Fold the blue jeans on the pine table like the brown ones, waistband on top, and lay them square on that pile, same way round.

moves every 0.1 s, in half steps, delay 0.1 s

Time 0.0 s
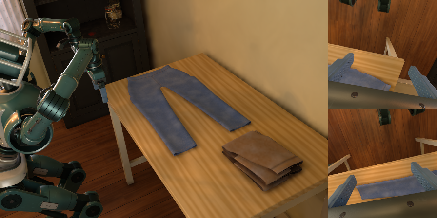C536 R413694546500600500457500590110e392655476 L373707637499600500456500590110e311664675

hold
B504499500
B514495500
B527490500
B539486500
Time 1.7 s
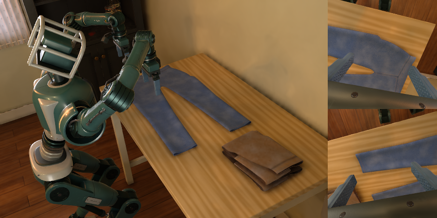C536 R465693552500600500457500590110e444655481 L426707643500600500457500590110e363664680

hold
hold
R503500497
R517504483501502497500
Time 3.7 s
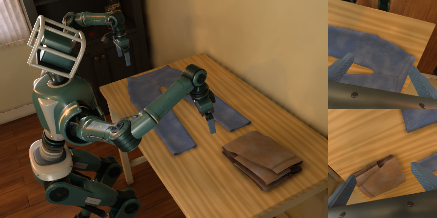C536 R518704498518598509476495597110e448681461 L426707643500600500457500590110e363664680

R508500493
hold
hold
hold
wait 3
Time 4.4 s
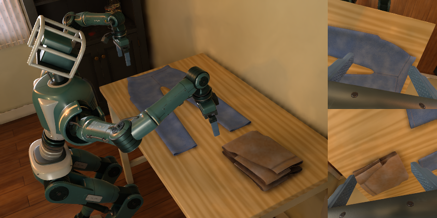C536 R519704497519598509476496597110e448681461 L426707643499600500457500590110e363664680

hold
B503500500
B515498500
R501500502 B531497500
B545495500
B552494500
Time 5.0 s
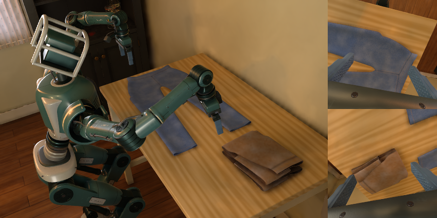C536 R527704500519598509476496597110e459681465 L434707645500600500457500590110e374664684

B553494500
B547495500
B536496500
B520498500
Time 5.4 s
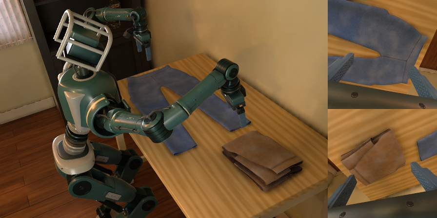C536 R549705507518598509476496597110e478681472 L456707653499600500457500590110e394664691

hold
hold
hold
hold
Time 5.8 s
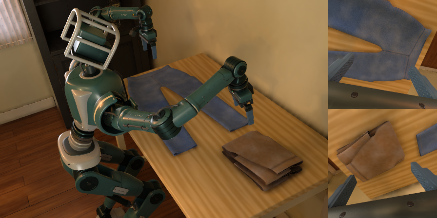C536 R551704508519598509476496597110e480681472 L458707654499600500457500590110e395664691

hold
hold
R500502506501508502500 L501502504500492500500
R502502512503516501497 L505504509499482498497
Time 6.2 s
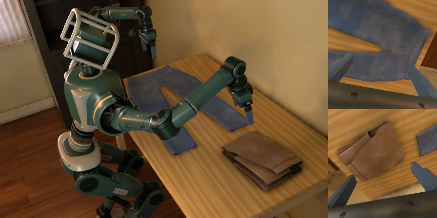C536 R551704508519598509477496597110e480681473 L458707654499600500456500590110e395664691

R505504518503522503500 L510506513499474498500
R504506520504526505495 L510506515500470500495
R502508523504530505500 L510508515500466500500
R503506525504532505500 L511510517500462500500
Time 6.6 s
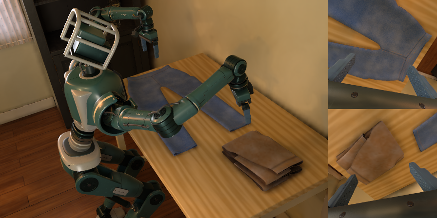C536 R552705512517598508494493600104e481680475 L460708657500600500439500579104e395664692

R504506526504534505500 L512510519500460500500e499494496
R504508526506534504496 L514510518500462500496
R503510525506532504500 L513508516500462500500
R503510525504532505500 L511510517500462500500
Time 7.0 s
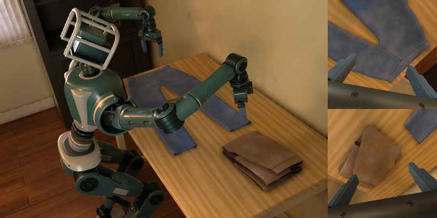C536 R553707518516598508520489597100e483678478 L463711660500600500418500558100e395664691

R506510526504534505500 L511512517500462500500
R504510526503534503496 L512512519500462500496
R504510526503532503500e507488517 L512512519502462499500
R504510526504532505500e507486519 L511512517501462497500
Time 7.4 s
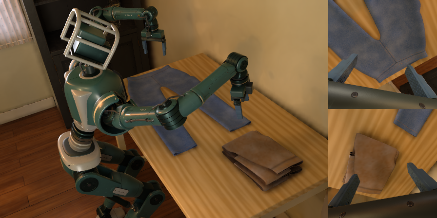C536 R554709524515599507544488589096e486677482 L465713664500600500405500532096e396664691

R503510525504534505500 L511512517499462498500
R503514525504534505495 L511512517500462500495e502494495
R505514524503532503500 L512512519500462500500
R505512524503532503500 L511512517500462500500
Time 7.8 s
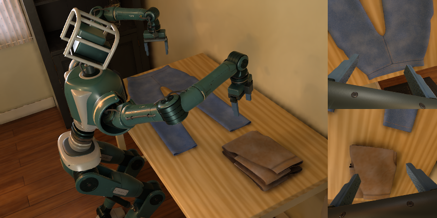C536 R555712529512599506566487574091e488675485 L468716668500600500400500503091e397663691

R504514526503534503500 L511514517500462500500
R504516526502534506496 L512514519500462500496
R503514525502532506500 L514514518500462500500
R503516525503532503500 L511516517500462500500e509514507
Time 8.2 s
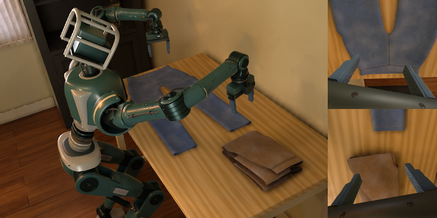C536 R556714534511599505581488557087e489675489 L470718672500600500403500477087e398664691

R504516526503534503500 L511516517499462498500
R504516526501534504495e514506520 L512516519499462498495
R506516526501532504500 L512514519500462500500
R505518524501532504500 L511516517500462500500
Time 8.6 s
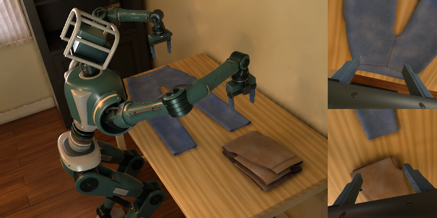C536 R557718541509600504594490532082e493676494 L473722676500600500415500447082e400666692

R503518525501534504500 L511516517500462500500e508512505
R504518526501534502496 L511516517500460500496
R504520526503534501500 L513518516500460500500e509518507
R503520525503532503500 L513518516500462500500e510520509
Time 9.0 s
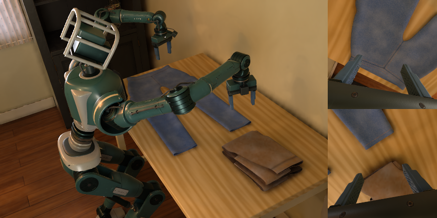C536 R558722546508600503599492507078e495676499 L475726680500600500435500424078e402669693

R503520525501532504500 L512518519500462500500
R504520526501534502496 L512518519500462500496
R503520525501534502500 L511518517500462500500
R503522525501534504500 L511518517499462498500
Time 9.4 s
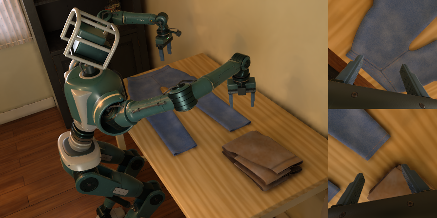C536 R558727552506600503598494481074e497676504 L478730684499600500460500409074e404671693

R506522526501534504500 L511520517499462498500
R506522526501532502495 L511520517500462500495e510514503
R504524526501532502500 L514520518500462500500e511524506
R503524525499534503500 L512520519500462500500e511522506
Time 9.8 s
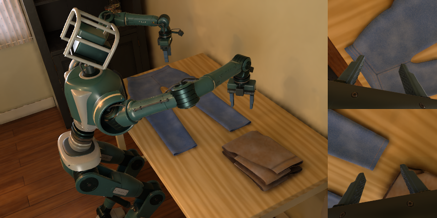C536 R560732557505600502590497457069e499678509 L480734687500600500488500401069e407674694

R503524525499534503500 L511522517500462500500e510516505
R504524526501534502496 L511520517500462500496e511508500
R504526526501534502500 L512520519500462500500
R503526525501532502500 L513522516500462500500
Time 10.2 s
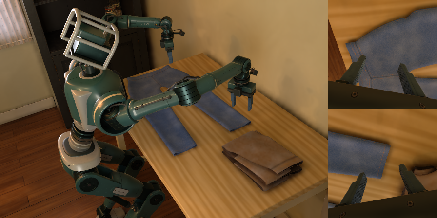C536 R560737563503600501576499435065e501680515 L483739691500600500517500401065e409677694

R504526526499532503500 L511524517500462500500
R505526524499534503496e510522526 L511522517502462499496e508522505
R505526524499532503500 L511522517500464500500
R504524522501528502500 L510520515499468498500
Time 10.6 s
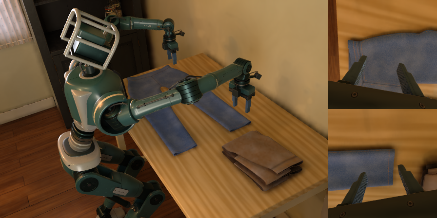C536 R561742568501600500560500420061e503683520 L485743695499600500542500409061e411679694

R503520518500524500500 L509516512499474498500
R501516513500518500500 L506512510500480500500
R501508508500510500500 L504506505500488500500
hold
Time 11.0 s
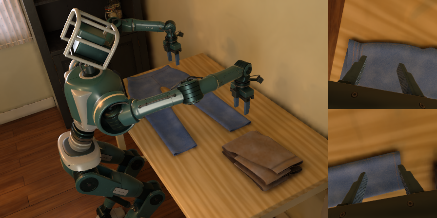C536 R562747572500600500544500410061e504685524 L487747698500600500559500420061e413682694

R500500500
hold
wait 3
R501500497
hold
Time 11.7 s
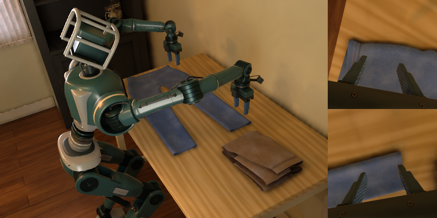C536 R562747572500600500543500410061e504686525 L487747698500600500561500421061e413682694

hold
hold
R501508502 L503508501500498500500
R501518504498500501500 L505518502500494500500
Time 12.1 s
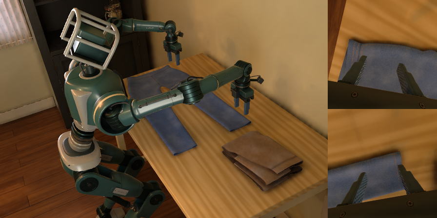C536 R562748572500600500543500410061e504686525 L487747698500600500561500421061e413682694

R501524504498498501500 L508524503500492500500
R502526506 L510526503500492500500
R504526505 L509528501502490499500
R504526505 L509528501502490499500
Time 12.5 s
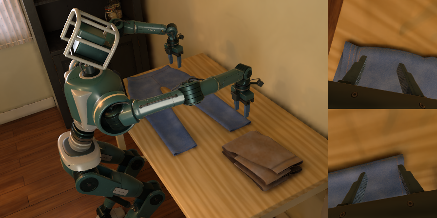C536 R563752573500600499544500410061e504688526 L489752698500600500565500424061e415684694

R501524504500498500500 L507524502500492500500
R501520504 L507518502500494500500
L504510500500496500500
hold
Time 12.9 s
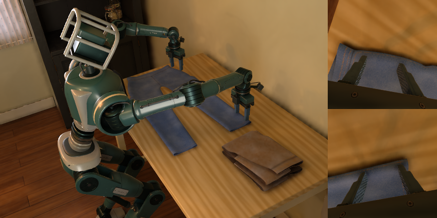C536 R563757574500600499545499411061e505691528 L490757699500600501570500429061e417686694

R500500500 L500500500
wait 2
R500502500 L500502500
R500504500 L500506500
R500506500 L500508500
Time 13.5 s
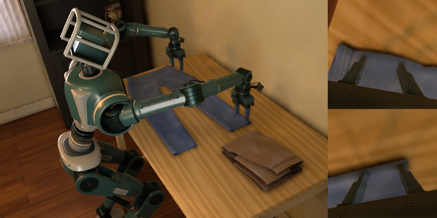C536 R563758574500600499545500410061e505691528 L490758699500600500570500429061e418686694

R500508500500500500497 L500506500
R500508500500500500496 L500506500
R500508500500500500508 L500506500
R500506500 L500506500
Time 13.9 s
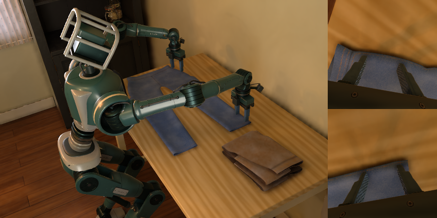C536 R563759574500600499545500410058e505692528 L490759699500600500570500429061e418687694

R499506498 L500506500
R499506498 L500508500
R500508500 L500508500
R500508500 L500508500
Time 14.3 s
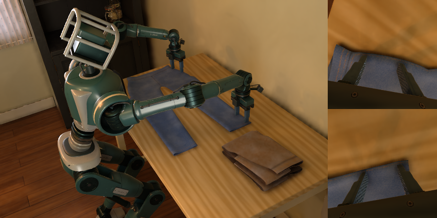C536 R563760574500600500545500410059e505693528 L490761699500600500570500429061e418688694

R500508500 L500506500500500500497
L500506500
L500506500
L500504500500500500496
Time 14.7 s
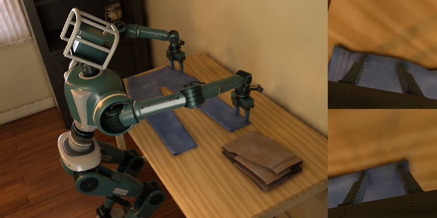C536 R563760574500600500544500410059e505693528 L490762698500600500570500429061e418688694

L500502500500500500508
hold
hold
hold
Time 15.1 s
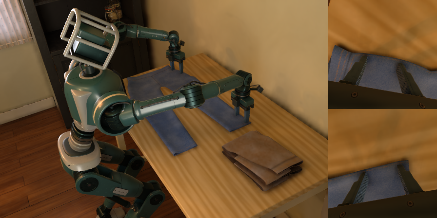C536 R563760574500600500544500410059e505693528 L490762698500600501570500429059e418688694

hold
L502502499
L502504499
L502506499
hold
L501508502
hold
R500508500500500500493 L502508499498500501493
R499508503 L503508497
R498508505498500501490 L505508496500500500490
R498508505 L505508496
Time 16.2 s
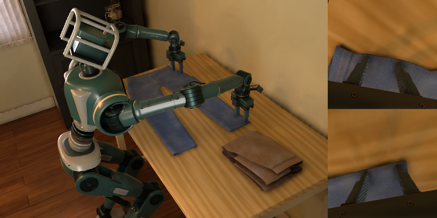C536 R563760574500600500544500410049e505693528 L490762698500600500570500429048e419689694

R498508505501500502496 L505508496500500500494
R498508505 L505508496
R498508505500500500493 L505508496500500500494
R497510508 L505508496
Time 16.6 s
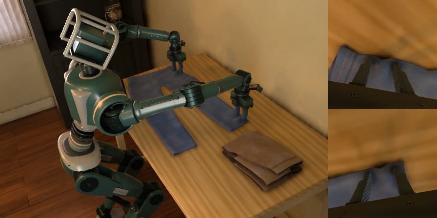C536 R562760575500600500544500410038e505693528 L491762697500600500570500429037e419689693

R498508505498498501494 L505508496500500500494
R496508506 L504508494
R496508506500500500493 L503508497498500501493
R497508508 L505508496
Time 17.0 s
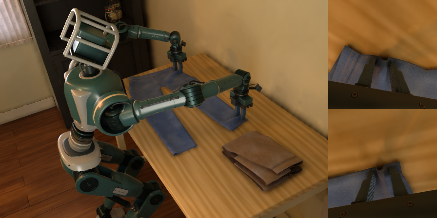C536 R562760576500600500545500411025e505692529 L492762696500600501570500429025e420689693

R498510505501500502494 L505508496500500500494
R496508506 L505508496
R496508506498500501494 L503508497500500500494
R497508508 L505510496
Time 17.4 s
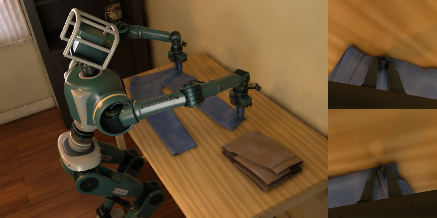C536 R561760577500600500544500410013e505692529 L493762695500600500570500428013e421689692

R497508508500500500496 L505510496501500502495
R497510508 L504508494
R498508505 L503508497
R497508508 L505510496
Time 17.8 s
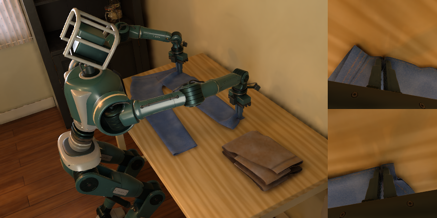C536 R561760578500600500544500410006e505692530 L494762694500600501570501428006e422689692

R497508508
L503508497
hold
hold
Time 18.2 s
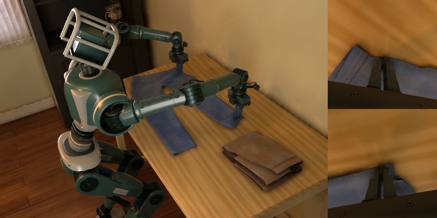C536 R560760579500600500544499410006e505692530 L494762694500600501570501428006e422689692

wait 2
R494500502502498499500 L497502497499500498500
R491492499504498499500 L494496496498500494500
R490482495503498497500 L492486495500502494500
R490472495504500494500 L490478495502502493500
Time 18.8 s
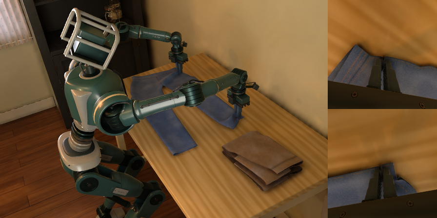C536 R559759579501600501545500411006e505690526 L493762693502600500570499428006e419687693

R488468496505500492500 L489474494503502492500
R484466493505500492500 L487472494503502492500
R480462493505500492500 L484468493503504492500
R479460491505500492500 L482466492505504492500
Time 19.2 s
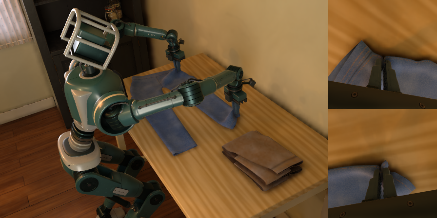C536 R556752577508600504545500411006e503684518 L491756692508600503568497427006e413683695

R477460490505500490500 L479466491507504491500
R474460489505500490500 L479468489506506489500
R473462487506500489500 L479468489506506489500
R472464487506500487500e484492448 L477470490506506489500
